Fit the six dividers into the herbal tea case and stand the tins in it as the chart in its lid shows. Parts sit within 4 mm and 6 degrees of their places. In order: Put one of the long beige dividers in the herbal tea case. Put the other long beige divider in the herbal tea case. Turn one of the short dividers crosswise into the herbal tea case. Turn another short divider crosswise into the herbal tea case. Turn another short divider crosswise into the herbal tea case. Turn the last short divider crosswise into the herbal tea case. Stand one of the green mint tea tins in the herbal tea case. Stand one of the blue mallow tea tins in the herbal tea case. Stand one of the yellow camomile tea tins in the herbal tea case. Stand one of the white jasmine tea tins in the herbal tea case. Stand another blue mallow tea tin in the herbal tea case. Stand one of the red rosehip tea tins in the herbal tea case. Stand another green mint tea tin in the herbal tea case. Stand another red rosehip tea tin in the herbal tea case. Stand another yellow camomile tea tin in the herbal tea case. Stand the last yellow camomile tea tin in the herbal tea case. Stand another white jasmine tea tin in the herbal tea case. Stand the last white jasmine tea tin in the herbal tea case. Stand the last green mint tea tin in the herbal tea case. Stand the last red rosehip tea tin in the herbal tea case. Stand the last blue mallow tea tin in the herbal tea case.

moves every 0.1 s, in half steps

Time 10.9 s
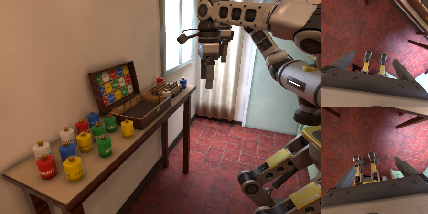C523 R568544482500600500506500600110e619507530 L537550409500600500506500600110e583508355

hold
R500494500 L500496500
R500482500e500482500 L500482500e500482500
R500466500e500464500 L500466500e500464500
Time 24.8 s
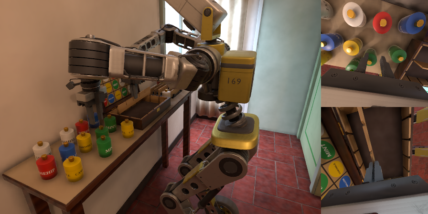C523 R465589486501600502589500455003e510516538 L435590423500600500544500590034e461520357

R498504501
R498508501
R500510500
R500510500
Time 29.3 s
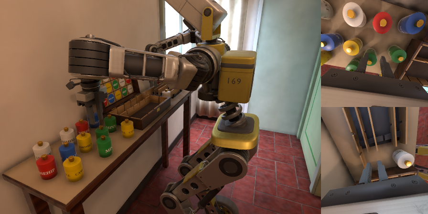C523 R488592544500600500590500455018e554521568 L435590423500600500544500590034e461520357

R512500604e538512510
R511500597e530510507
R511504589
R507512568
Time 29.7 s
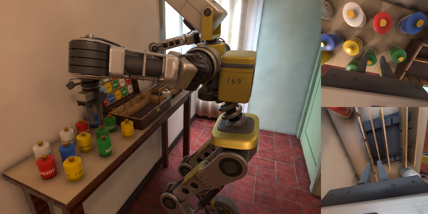C523 R490593565500600500590500455018e561524570 L435590423500600500544500590034e461520357

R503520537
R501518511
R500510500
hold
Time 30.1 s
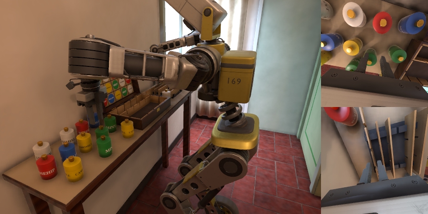C523 R491596570500600500590500455018e561526570 L435590423500600500544500590034e461520357

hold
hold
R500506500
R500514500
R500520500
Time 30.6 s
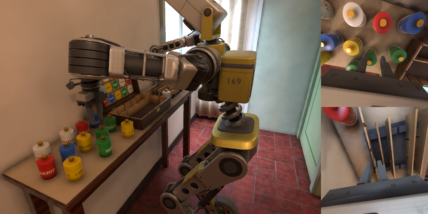C523 R491597570500600500590500455018e561526570 L435590423500600500544500590034e461520357

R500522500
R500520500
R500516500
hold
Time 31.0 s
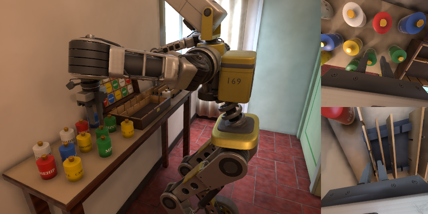C523 R491602570500600500589500455018e560528570 L435590423500600500544500590034e461520357

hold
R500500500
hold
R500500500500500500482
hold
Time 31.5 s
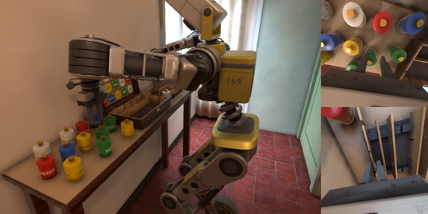C523 R491602570500600500590500455003e560528570 L435590423500600500544500590034e461520357

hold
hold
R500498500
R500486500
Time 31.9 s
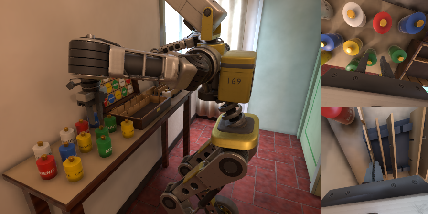C523 R491602570500600500590500455003e560528570 L435590423500600500544500590034e461520357

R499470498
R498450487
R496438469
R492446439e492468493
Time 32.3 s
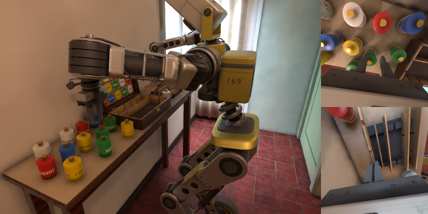C523 R490591565500600500589500455003e561525570 L435590423500600500544500590034e461520357

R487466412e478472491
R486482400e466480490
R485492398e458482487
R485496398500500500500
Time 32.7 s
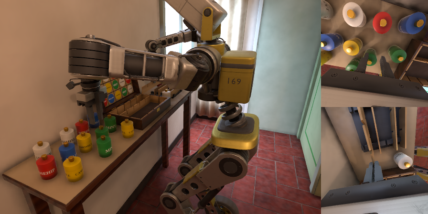C523 R487587544500600501589500455003e555519568 L435590423500600500544500590034e461520357

R485496398
R486494395
R486494395499500498500
R485494398502500499500e432476462
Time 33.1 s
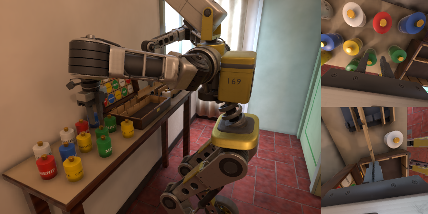C523 R484586521501600501589500455003e542516563 L435590423500600500544500590034e461520357

R485496398e431476456
R487494397e431480452
R487496397e430486445
R485496398500500500500e432486440
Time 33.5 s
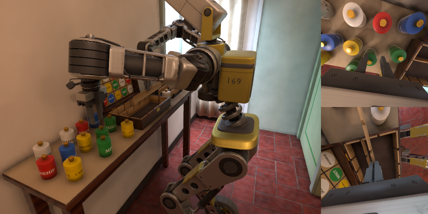C523 R481585499501600503589500455003e527511552 L435590423500600500544500590034e461520357

R486496400e436490436
R487500406e444494436
R488506419
R492516453500500500500
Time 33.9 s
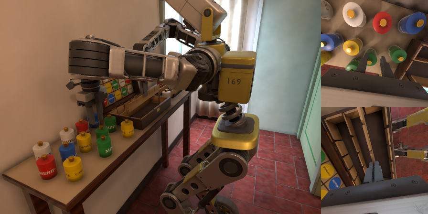C523 R478586480501600503589500455003e514510539 L435590423500600500544500590034e461520357

R496524484
R500520500
R501510502
R500504500
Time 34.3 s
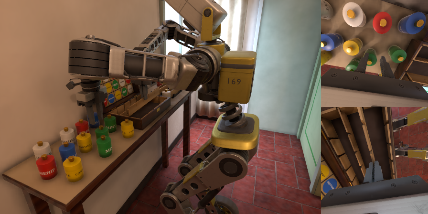C523 R478589480501600503589500455003e512512537 L435590423500600500544500590034e461520357

hold
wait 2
R500502500
R500506500
R500508500
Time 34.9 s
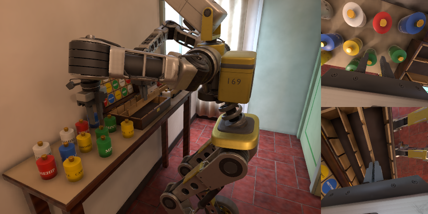C523 R478590480501600503589500455003e512512537 L435590423500600500544500590034e461520357

R500510500
R500510500
R499506498
R498504496498500501500
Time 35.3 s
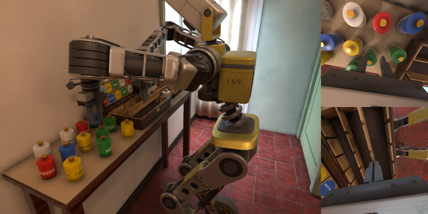C523 R478592480501600503589500455003e511513537 L435590423500600500544500590034e461520357

R499506498
R501508502498500501500
R501508502498500501500
R501508502496500502500
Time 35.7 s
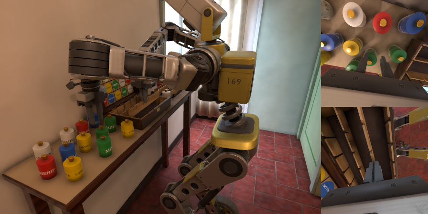C523 R478593479501600501589500455003e511514537 L435590423500600500544500590034e461520357

R501510502
R500512500
R499512498
R500510500
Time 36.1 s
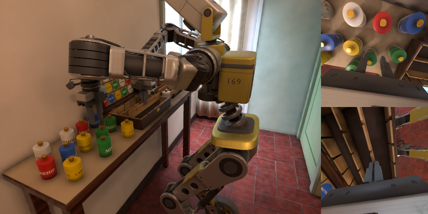C523 R478596480500600500589500455003e511515538 L435590423500600500544500590034e461520357

R500510500
R500512500
R500512500
R500510500
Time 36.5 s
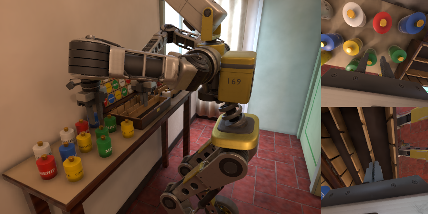C523 R478598480500600500589500455003e511517538 L435590423500600500544500590034e461520357

R500510500
R500512500
R500512500
R500510500
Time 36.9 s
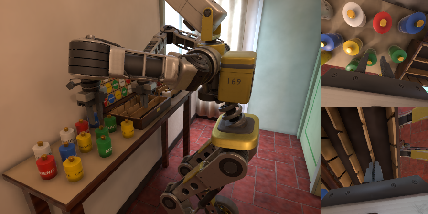C523 R478601480500600500589500455003e510518538 L435590423500600500544500590034e461520357

R500510500
R500508500
hold
hold
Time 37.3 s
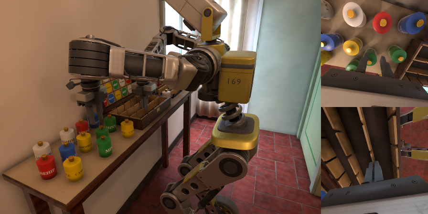C523 R478602480500600500589500455003e510519538 L435590423500600500544500590034e461520357

R500502500500500500515
hold
hold
hold
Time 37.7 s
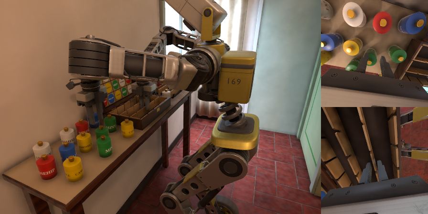C523 R478602480500600500589500455018e510519538 L435590423500600500544500590034e461520357

R501488502
R502466504
R513452521
R529450548e548464543
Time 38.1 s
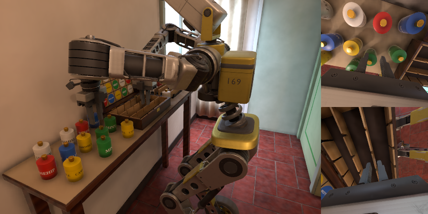C523 R480595483500600500589500455018e512516540 L435590423500600500544500590034e461520357

R543462572
R549476585
R553488588
R554494589
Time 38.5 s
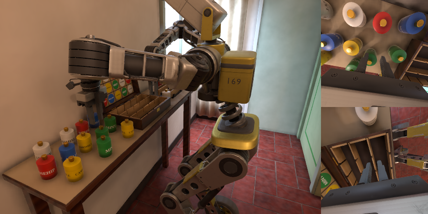C523 R490590501500600500589500455018e529512554 L435590423500600500544500590034e461520357

R553496592
R553498592e602512552
R554500589e607516545
R554498589e609524535
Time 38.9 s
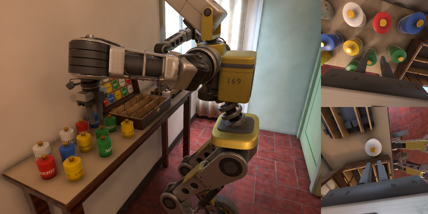C523 R502590520500600500589500455018e551515566 L435590423500600500544500590034e461520357

R553498592e612534527
R552498590e613542520
R552500590e607546509
R553504592e606556501
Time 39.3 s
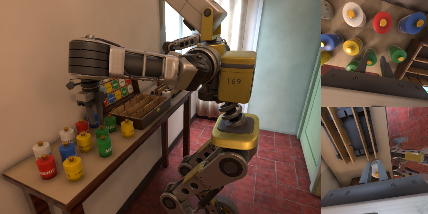C523 R513590540500600500590500455018e576524570 L435590423500600500544500590034e461520357

R550510587
R546518578
R533524557
R515528530
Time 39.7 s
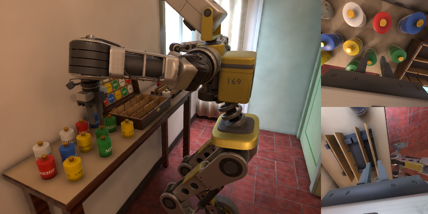C523 R522594554500600500589500455018e592535568 L435590423500600500544500590034e461520357

R502524508
R498512501500498500500
hold
R500498500500500500500
hold
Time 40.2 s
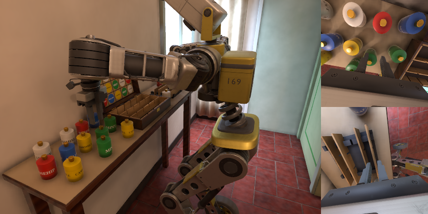C523 R522596554500600500590500456018e592535568 L435590423500600500544500590034e461520357

R500502500
R500510500
R500518500
R500522500
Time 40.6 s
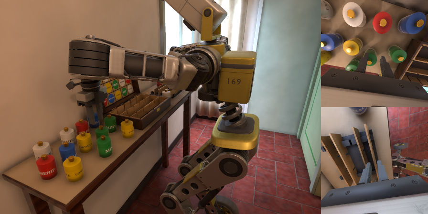C523 R522599554500600500590500456018e592536568 L435590423500600500544500590034e461520357

R502522499
R500518500
R500512500
hold
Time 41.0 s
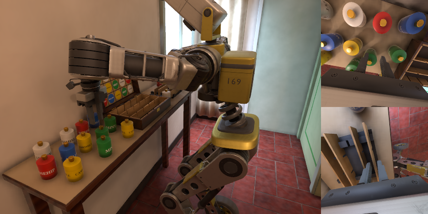C523 R522602554500600500590500456018e592536568 L435590423500600500544500590034e461520357

R500502500500498500500
R500500500
hold
R500498500500500500482
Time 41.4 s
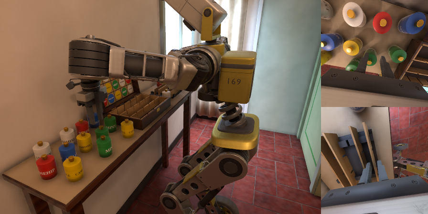C523 R522602554500600500590500457014e592536568 L435590423500600500544500590034e461520357

hold
R500500500
hold
R500492500
R500478500
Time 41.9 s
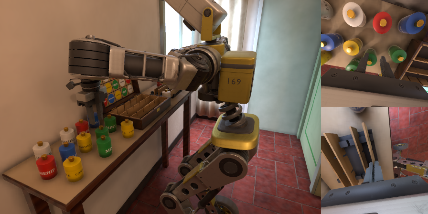C523 R522601554500600500590500457003e592536568 L435590423500600500544500590034e461520357

R497454495500498500500
R492430488500494500500
R481422471500486500500
R468434449502474499500
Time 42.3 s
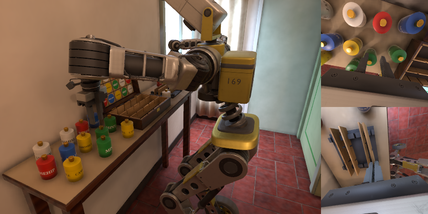C523 R519586550500600500593500464003e590533569 L435590423500600500544500590034e461520357

R457452432502466499500
R452472426500464500500
R452488426500464500500
R452496426500462500500
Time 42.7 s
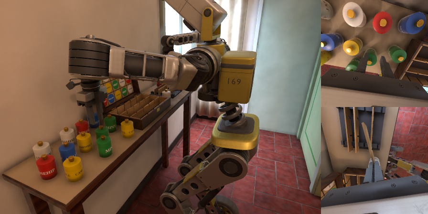C523 R509581534500600502600500490003e573524570 L435590423500600500544500590034e461520357

R452500426501462502500
R452504426499462503500
R452504426498462501500e411470478
R452504426500464500500e407474470
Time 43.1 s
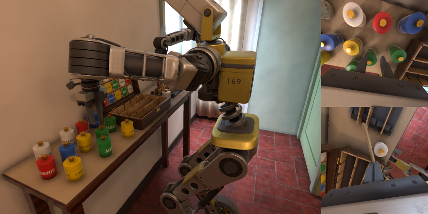C523 R499582518499600502598500519003e553517567 L435590423500600500544500590034e461520357

R452502426501464502500e408482463
R452504426501462502500e413490461
R452504426501462502500e418492456
R452504426501462502500e420496451
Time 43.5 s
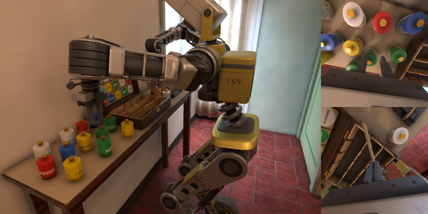C523 R488583502498600503589501545003e534514558 L435590423500600500544500590034e461520357

R452504426500462500500e425498448
R452502426500462500500
R452504426501464502500
R452504426501464502500
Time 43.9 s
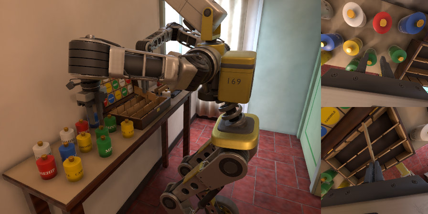C523 R478583486497600503573500568003e518515546 L435590423500600500544500590034e461520357

R452504426501462502500
R452504426500462500500
R455506428500464500500
R458510434501466502500
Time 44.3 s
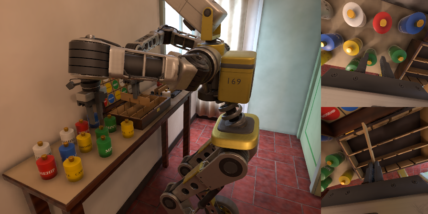C523 R469584472497600503555499584003e507518532 L435590423500600500544500590034e461520357

R468516449499476503500e473510451
R483524475498488501500
R495524494
R501516502
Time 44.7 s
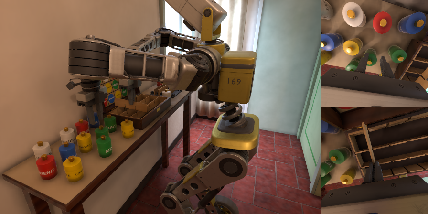C523 R464589465496600502544500590003e503520525 L435590423500600500544500590034e461520357

hold
R500502500
hold
hold
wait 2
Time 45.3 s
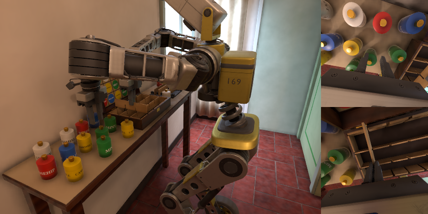C523 R465590465496600502545500590003e502521525 L435590423500600500544500590034e461520357

R504504498501500502500
R504508500
R503510501
R502510499
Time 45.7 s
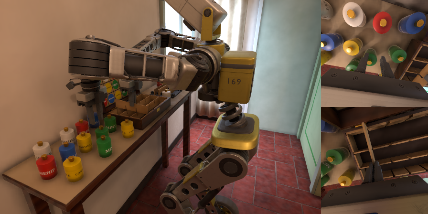C523 R465591465495600502545500590003e502521525 L435590423500600500544500590034e461520357

R504508498
R504506498499500498500
R500506500498500496500
R498506501498500496500
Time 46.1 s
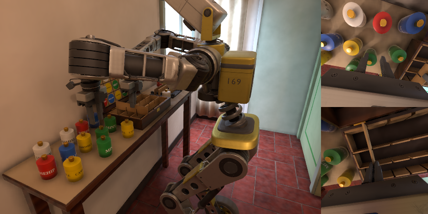C523 R465593465497600501545500590003e502522525 L435590423500600500544500590034e461520357

R498508501498500496500
R498510501498500496500
R498510501
R500510500499500498500
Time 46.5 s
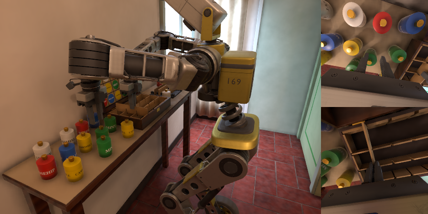C523 R465595465499600500545500590003e502524525 L435590423500600500544500590034e461520357

R500510500
R500512500
R500512500
R500512500
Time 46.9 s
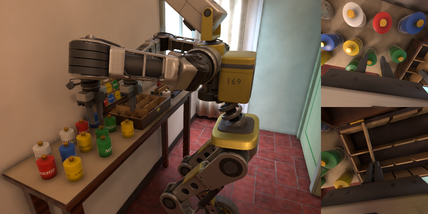C523 R465597465500600500545500589003e501526525 L435590423500600500544500590034e461520357

R500510500
R500510500
R500510500
R500512500
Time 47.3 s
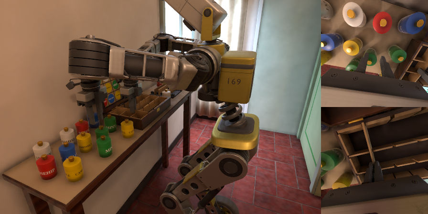C523 R465600465499600500545500589003e501527525 L435590423500600500544500590034e461520357

R500512500
R500512500
R500510500
R500508500
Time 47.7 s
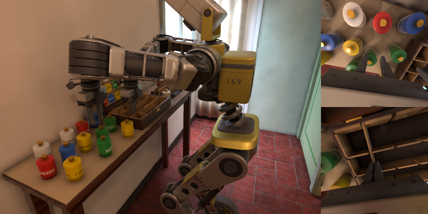C523 R465602465500600500545500589003e501528525 L435590423500600500544500590034e461520357

hold
hold
R500502500500500500515
hold
hold
